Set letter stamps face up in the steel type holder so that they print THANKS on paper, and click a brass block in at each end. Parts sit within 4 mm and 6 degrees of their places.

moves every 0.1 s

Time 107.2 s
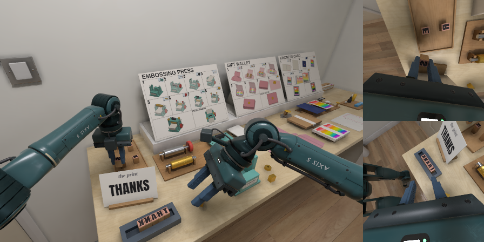C529 R505596325436577490485500599040e604577297 L444607369500600501600500509021e419566299

L509466481499519500500
L512473473500519500500e480493495
L515483467500519500500e474490492
L517492463499519499500e474489491
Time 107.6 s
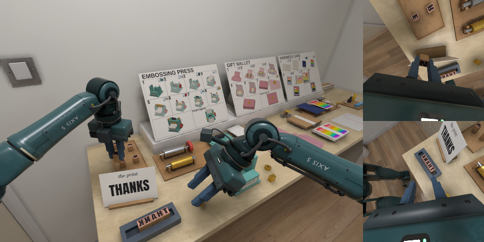C529 R505596325436577490485500599040e604577297 L449595358499600502598501480021e411562297

L518496461498519499500e476485491
L518497461498519500500e480482492
L518497461499519500500e483478493
L518498461499519499500e485480493
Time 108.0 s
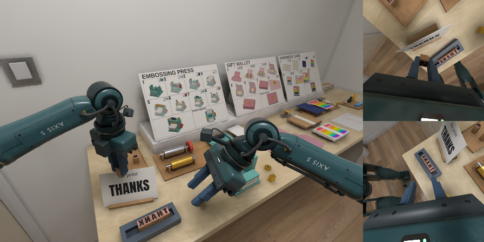C529 R505596325436577490485500599040e604577297 L457593341499600501588501452021e402555293

L518501461499518499500e489491494
L518507463499518499500
L515518469499519499500
L511530477499519500500
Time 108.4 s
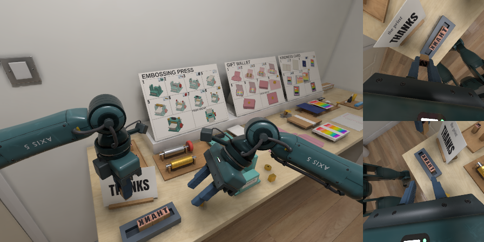C529 R505595325436577490485500599040e604576297 L464596325500600501571500429021e398554291

L507537485499518500500
L505538491499517499500
L502532496500513499500
L500522498500508500500
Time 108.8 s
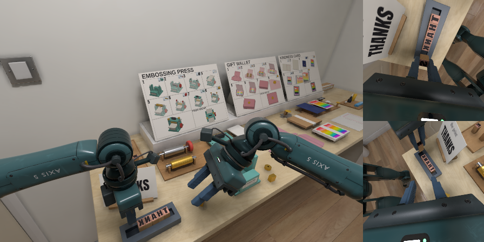C529 R505596325436577490485500599040e604576297 L466612321500600500551500414021e398561290

L500511499
L500504500
hold
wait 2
L501500500
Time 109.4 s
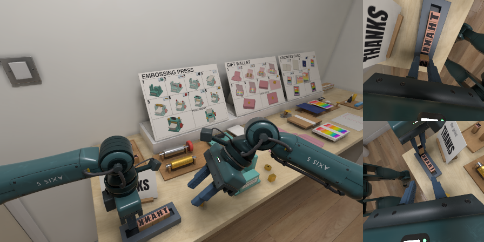C529 R505596325436577490485500599040e604576297 L466615321500600500549500413021e398563290

L502502500
L502504500500501500500
L501505500
L500505501
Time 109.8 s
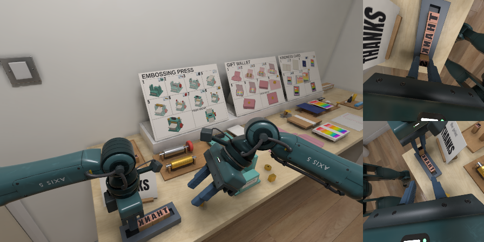C529 R505596325436577490485500599040e604576297 L467616321500600499548500412021e399563290

L500505501
L500506500
L500506500
L500505500
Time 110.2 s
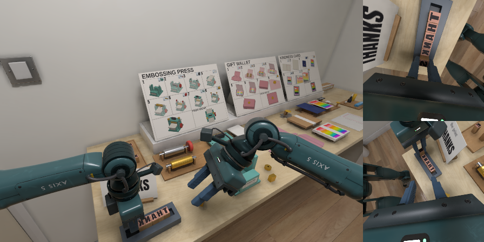C529 R505596325436577490485500599040e604576297 L467619321500600500548500412021e399565290

L501505500
L501506500
L500506500
L500506500
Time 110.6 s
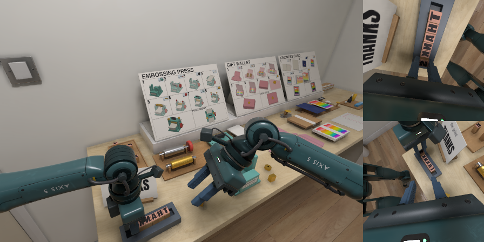C529 R505596325436577490485500599040e604576297 L467621321500600499548500412021e399566290

L500505500
L501505500
L501506500
L500506500
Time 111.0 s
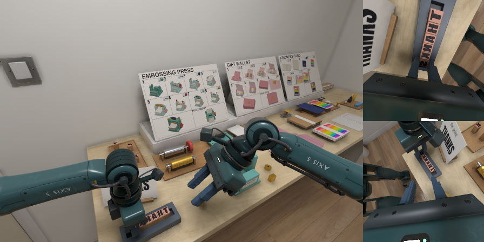C529 R505596325436577490485500599040e604576297 L467624321500600500548500412021e400567290

L500504500
hold
hold
L500500500
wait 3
L500500500500500500515
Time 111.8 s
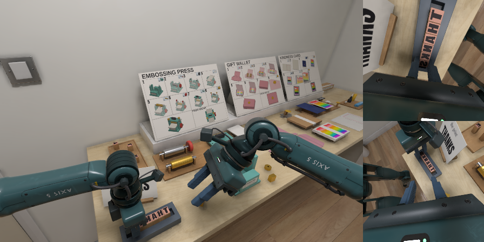C529 R505596325436577490485500599040e604576297 L467624321500600500548500412021e400567290

L500500500500500500509
hold
hold
R503500501500501500500 L500497500
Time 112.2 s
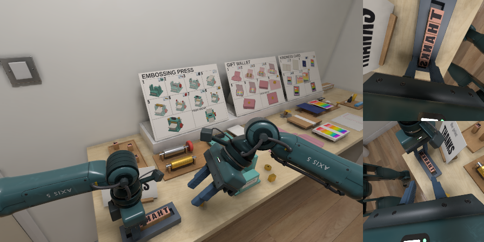C529 R505596325436577490485500599040e604576297 L467624321500600500548500412030e400567290

R512500502500504500500 L500488501
R522500504500507500500 L504482504501502498500
R533500506500510500500 L513482509503508494500
R535500507500511500500 L521486513505512490510
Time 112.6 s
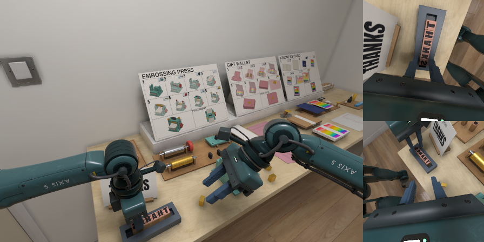C529 R516596327436577498498500600040e611574290 L471617324506600503541500409031e400565290

R527500505500507500500 L525491515504513489500
R516500503500503500500 L525496516503514489500
L526498516503514488500
L526498515503514488500
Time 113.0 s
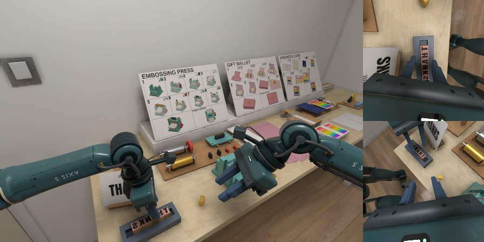C529 R522595328436576501503500600040e617570284 L482615331524597505521499402040e403566292

R500500500 L526498515503514488500
L526499515502514488500
L526498514501514488500
L526498514500514488500
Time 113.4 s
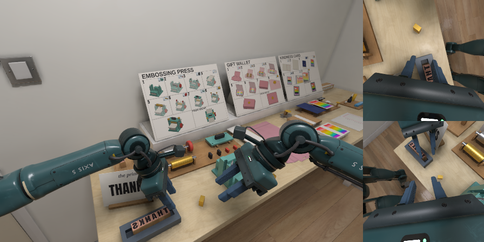C529 R522596328436577501502500600040e617570284 L494614337541591500499500400040e409570294

L526498514500513488500
L526498514499513488500
L525499514498514488500
L524501513498514489500
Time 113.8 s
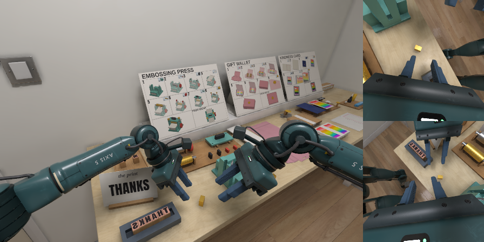C529 R522596328436577501502500600040e617570284 L505613343556582487478499402040e420573297

L523503512498513489500
L519507509498511491500
L512510505498507494500
L505510503499503497500
